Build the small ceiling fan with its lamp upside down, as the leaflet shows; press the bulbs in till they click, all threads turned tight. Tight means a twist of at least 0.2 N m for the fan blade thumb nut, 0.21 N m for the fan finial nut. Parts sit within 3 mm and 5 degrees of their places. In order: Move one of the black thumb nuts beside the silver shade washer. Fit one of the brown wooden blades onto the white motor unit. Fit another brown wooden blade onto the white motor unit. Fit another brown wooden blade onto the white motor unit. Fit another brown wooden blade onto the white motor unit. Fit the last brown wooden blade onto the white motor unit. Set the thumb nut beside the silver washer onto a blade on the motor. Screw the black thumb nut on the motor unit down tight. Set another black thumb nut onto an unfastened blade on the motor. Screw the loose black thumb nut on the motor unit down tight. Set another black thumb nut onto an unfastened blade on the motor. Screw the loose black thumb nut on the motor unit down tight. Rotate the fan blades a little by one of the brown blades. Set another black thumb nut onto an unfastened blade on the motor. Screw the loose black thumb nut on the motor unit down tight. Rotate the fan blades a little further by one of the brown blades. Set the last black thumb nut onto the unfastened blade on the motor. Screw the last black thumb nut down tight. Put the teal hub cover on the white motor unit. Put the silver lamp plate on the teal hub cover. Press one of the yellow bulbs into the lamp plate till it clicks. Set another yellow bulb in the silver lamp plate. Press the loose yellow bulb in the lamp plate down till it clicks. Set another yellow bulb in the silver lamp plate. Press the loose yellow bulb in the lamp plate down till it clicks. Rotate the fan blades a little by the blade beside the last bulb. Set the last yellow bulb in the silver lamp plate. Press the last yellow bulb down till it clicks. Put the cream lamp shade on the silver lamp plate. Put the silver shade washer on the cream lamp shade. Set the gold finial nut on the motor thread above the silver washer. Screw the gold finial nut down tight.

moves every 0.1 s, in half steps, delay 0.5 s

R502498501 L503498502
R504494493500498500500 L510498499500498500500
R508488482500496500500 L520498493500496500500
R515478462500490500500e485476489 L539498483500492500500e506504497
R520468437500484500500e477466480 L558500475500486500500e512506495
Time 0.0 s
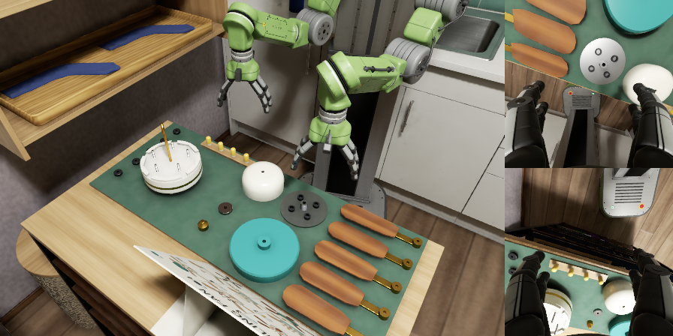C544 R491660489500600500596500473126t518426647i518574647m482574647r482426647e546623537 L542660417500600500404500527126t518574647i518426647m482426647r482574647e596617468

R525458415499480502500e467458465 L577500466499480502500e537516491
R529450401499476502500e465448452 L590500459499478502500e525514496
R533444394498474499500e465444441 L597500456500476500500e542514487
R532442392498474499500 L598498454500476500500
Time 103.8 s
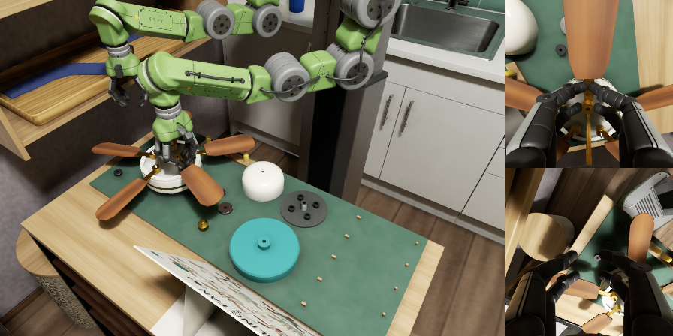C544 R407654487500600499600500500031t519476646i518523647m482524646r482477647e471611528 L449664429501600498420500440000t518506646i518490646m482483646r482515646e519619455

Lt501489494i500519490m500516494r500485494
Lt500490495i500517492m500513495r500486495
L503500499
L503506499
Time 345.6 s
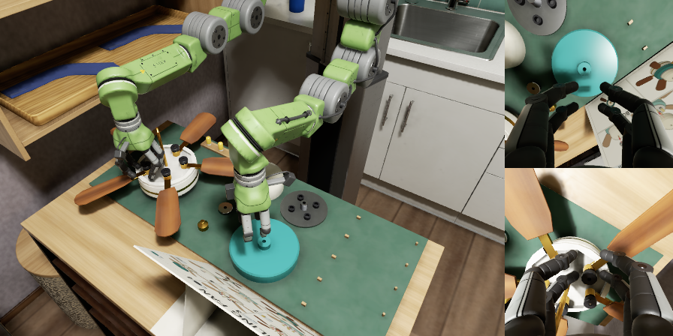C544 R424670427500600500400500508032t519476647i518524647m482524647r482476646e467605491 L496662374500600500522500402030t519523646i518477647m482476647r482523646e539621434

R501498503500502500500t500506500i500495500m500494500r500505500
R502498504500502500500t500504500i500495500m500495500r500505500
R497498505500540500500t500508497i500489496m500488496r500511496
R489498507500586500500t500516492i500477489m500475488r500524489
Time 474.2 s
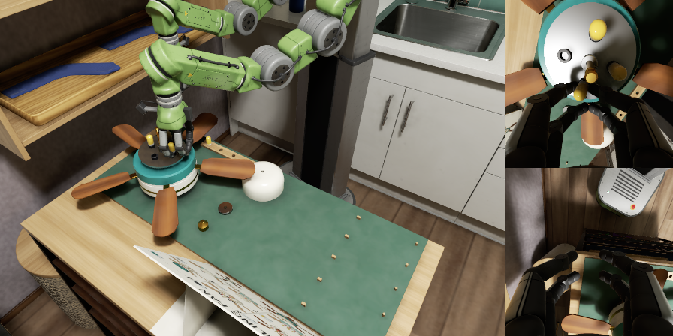C544 R434662521500600500589500454031t518476646i518523646m482523646r482477646e488627570 L449660436500600501522499598012t519506640i518478647m482493646r482507646e511623474

L502490501t500499500i500498501
L502478501500502500500t500498500
L500466500499506502500i500500501m500499500r500501500
L498460499499506502500t500503503i500503500m500495501r500505501
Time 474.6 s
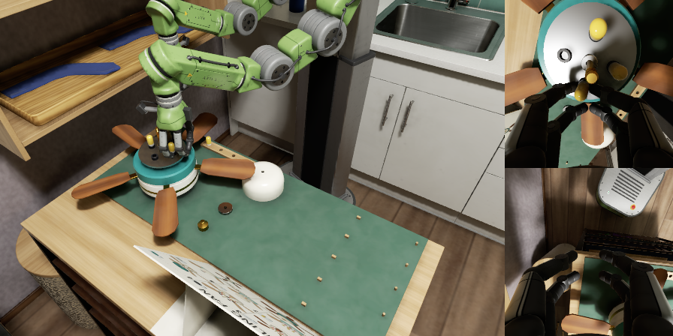C544 R434662521500600500589500454031t518476646i518523646m482523646r482477646e488627570 L449660436501600501522499598014t519507640i518477646m482492645r482509645e511622474

L498460499500506500500i500504499
L500466500500506500500t500504502i500505499m500494500r500506500
L500480500t500506503m500494501r500506501
Lt500507503
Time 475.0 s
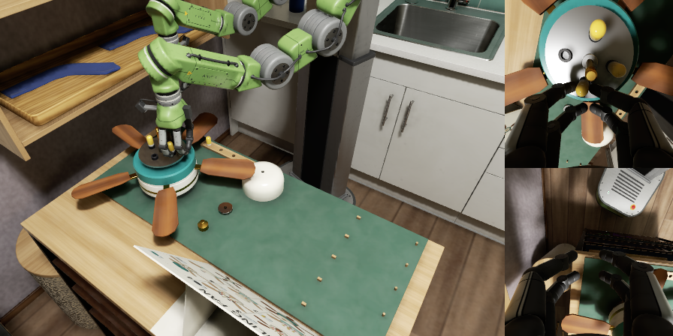C544 R434662521500600500589500454031t518476646i518523646m482523646r482477646e488627570 L449658436501600501522499597015t519507640i518475647m482491645r482509645e511621474

Lt500507503
Lm500498500r500502500
hold
L503502499t500501501r500501500
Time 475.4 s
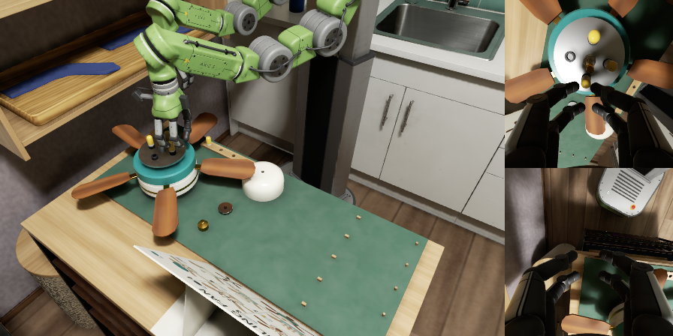C544 R434662521500600500589500454031t518476646i518523646m482523646r482477646e488627570 L448650436500600500527500596015t519510642i518479647m482487646r482514646e510615473

L501506498t500501501
L501514498498502499500
L502522497
L503522499
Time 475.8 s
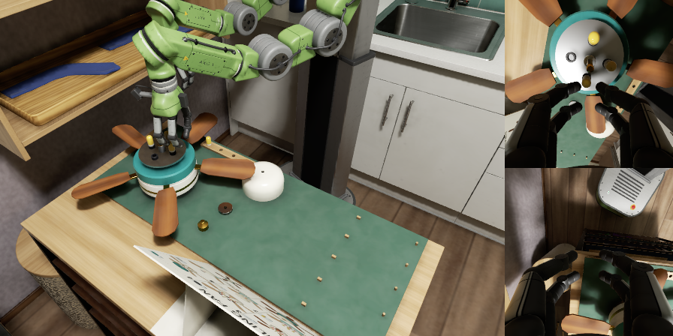C544 R434662521500600500589500454031t518476646i518523646m482523646r482477646e488627570 L448650435500600500527500596021t519518646i518481646m482482647r482518646e509615473

L502516501
L503508502
hold
hold
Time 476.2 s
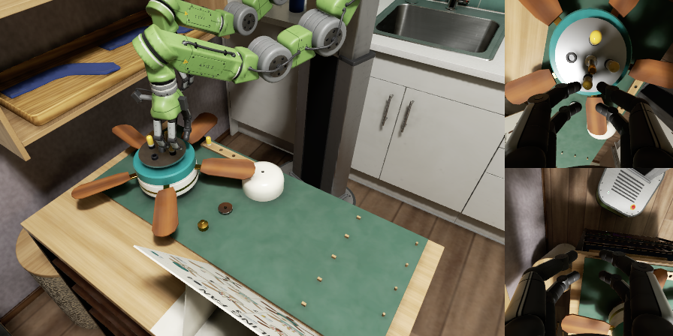C544 R434662521500600500589500454031t518476646i518523646m482523646r482477646e488627570 L448652435501600500528500596022t519519647i518481646m482481647r482519646e509616473

L502498501t500497500i500502500m500503500r500498500
Lt500494500i500504500m500505500r500495500e504490500
Li500504500
Lt500494500i500504500m500505500r500495500
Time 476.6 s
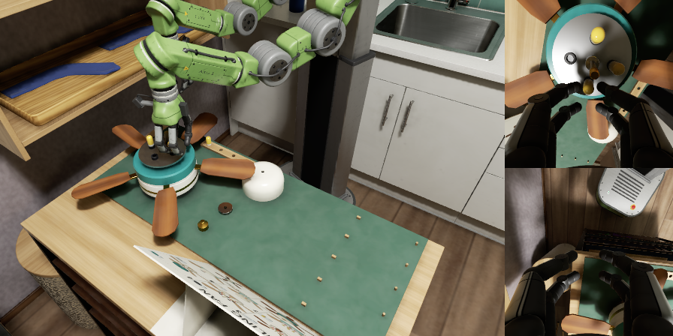C544 R434662521500600500589500454031t518476646i518523646m482523646r482477646e488627570 L448655435501600500528500596022t519519647i518481646m482481647r482519646e509619473

Lt500497500i500502500m500505500r500495500
Lt500500499i500499500m500505500r500495500
Lm500505500r500495500
Lm500505500r500495500
Li500501500m500505500r500495500
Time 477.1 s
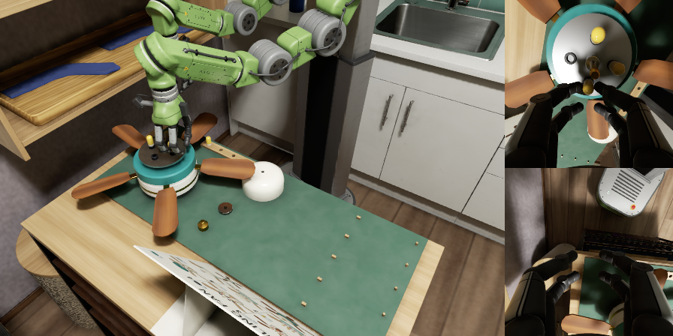C544 R434662521500600500589500454031t518476646i518523646m482523646r482477646e488627570 L448655434501600500528500596015t519514647i518483646m482485647r482515647e510618473

Li500502499m500501499r500499499
Lt500483492i500526488m500523486r500477486
Lt500468481i500545470m500542466r500458467
Lt499460470i500552454m500549450r500451450
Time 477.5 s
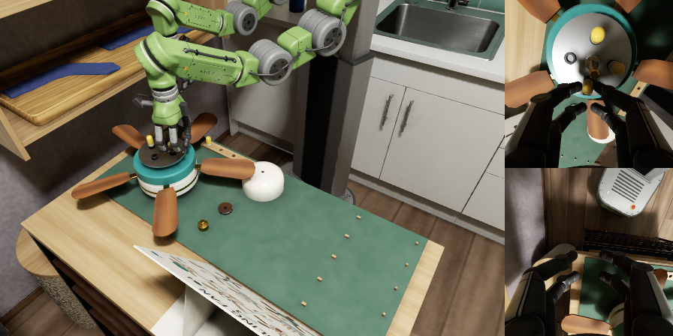C544 R434662521500600500589500454031t518476646i518523646m482523646r482477646e488627570 L448655435501600500528500596015t519513647i518483647m482490647r482510647e510618473

L502496501i500551455r500452452
L502494501m500548452
Lt501462471
hold
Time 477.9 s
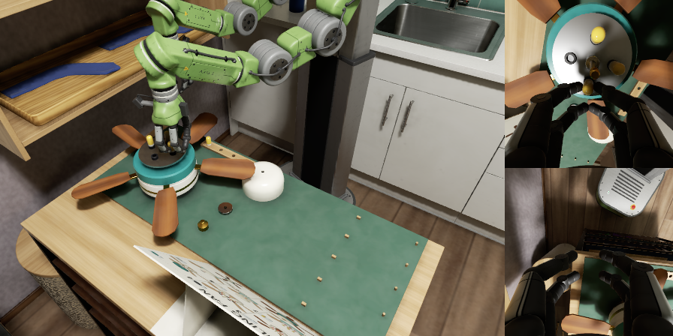C544 R434662521500600500589500454031t518476646i518523646m482523646r482477646e488627570 L448655435501600500528500596011t519512646i518485646m482494646r482506645e510618473

hold
L503498506499490502500
L506500510499480502500
L506502510500480500500
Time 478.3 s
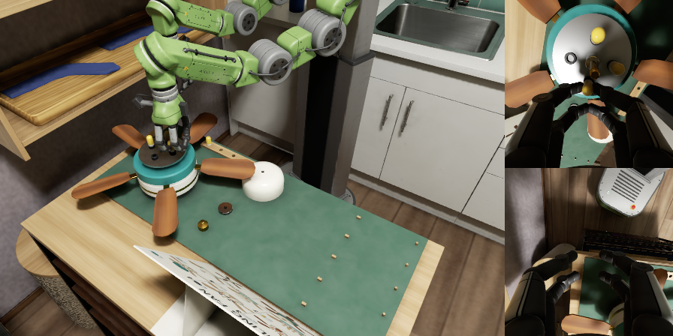C544 R434662521500600500589500454031t518476646i518523646m482523646r482477646e488627570 L448655435501600500528500596008t518510645i518486645m482496644r482504644e509618473

L504502509502486501500
L503504506500492500500t498463472
L505508503
L506512501
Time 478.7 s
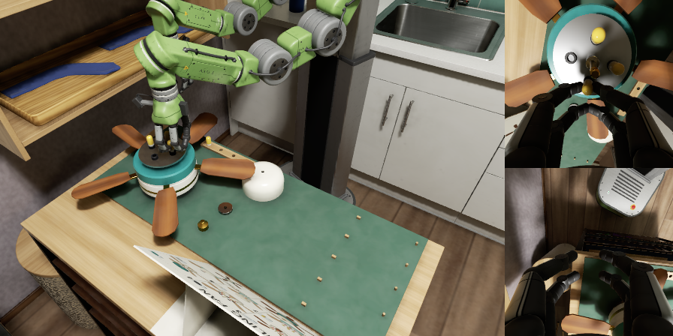C544 R434662521500600500589500454031t518476646i518523646m482523646r482477646e488627570 L448655435500600499526500597008t520510645i518486645m482496645r482504644e510618473

L506518501
L508528502
L508536502
L508542502
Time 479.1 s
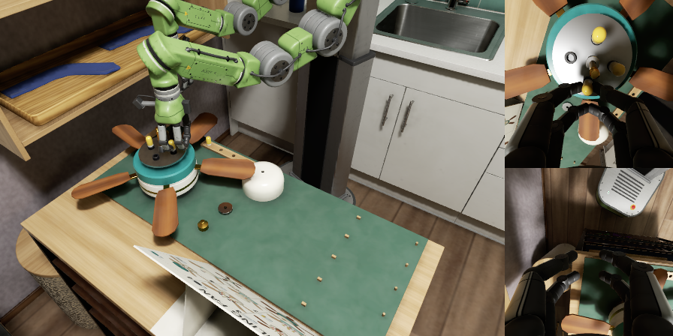C544 R434662521500600500589500454031t518476646i518523646m482523646r482477646e488627570 L448656436500600500515500599008t519510645i518486645m482496645r482504644e510620474

L508548502503500495500
L509548501
L509542501
Lt502466475i500553457
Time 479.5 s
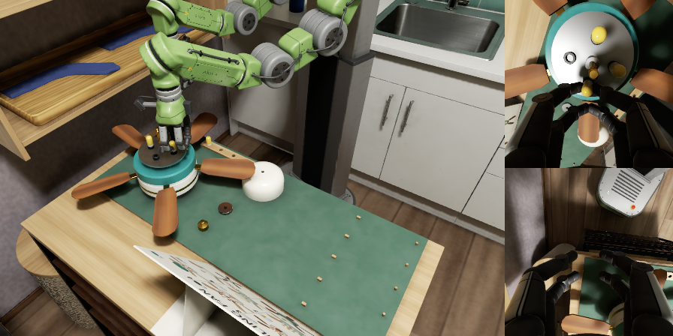C544 R435662522500600500589500454031t518476646i518523646m482523646r482477646e488627570 L448657436499600499514502599008t518509644i518486645m482496645r482504644e511622474

hold
hold
L505528499
L503518499
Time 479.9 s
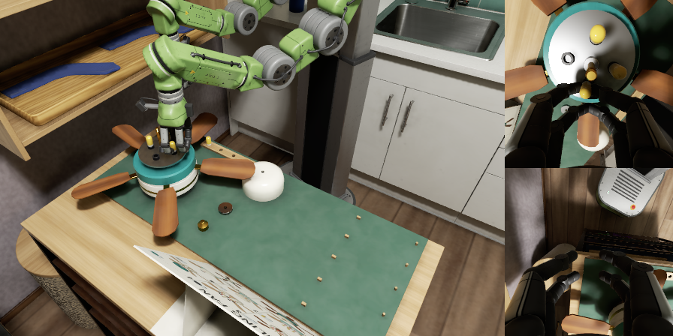C544 R435662522500600500589500454031t518476646i518523646m482523646r482477646e487628569 L448658437497600498514502599007t517508643i518484644m482496645r482504644e511624474

L501504498
L501492498
L500486500
L500484500
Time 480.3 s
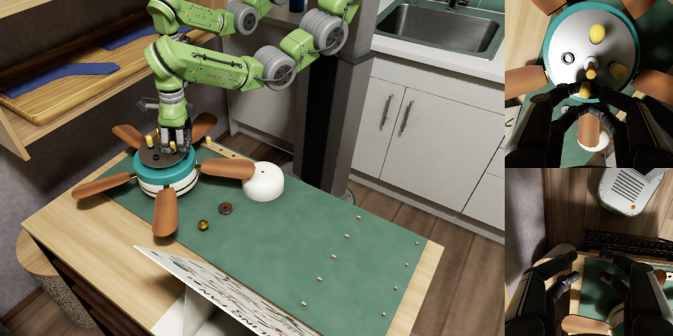C544 R435662522500600500589500454031t518476646i518523646m482523646r482477646e487628569 L449658437496600498514502599007t518507642i518484644m482496645r482504644e512624474

hold
Lt500464473i500553455
hold
hold
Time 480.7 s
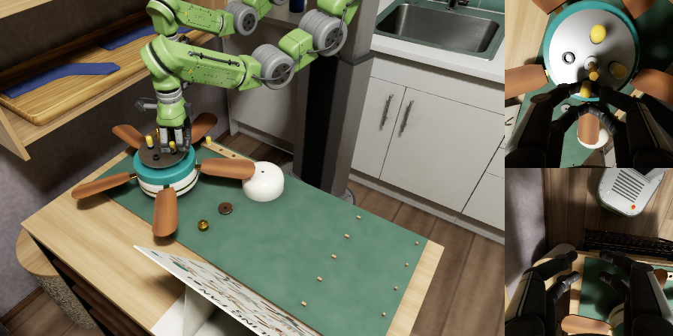C544 R434663521500600500589500454031t518476646i518523646m482523646r482477646e487628569 L448658436499600500514501599008t519508643i518484645m482496645r482504644e511622474

hold
hold
L502494504
hold
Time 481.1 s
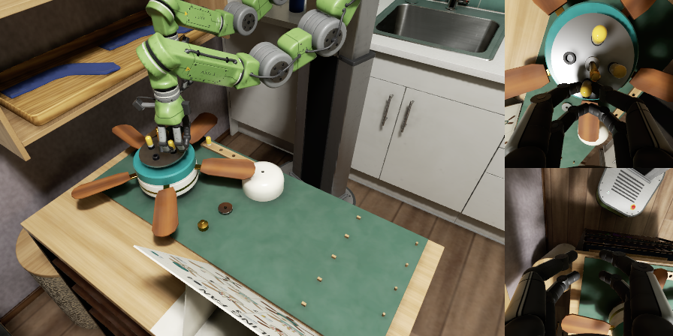C544 R434662521500600500589500454031t518476646i518523646m482523646r482477646e488627570 L448656436501600500514500599008t519508643i518484645m482496645r482504644e510620474

hold
L502494501
hold
hold
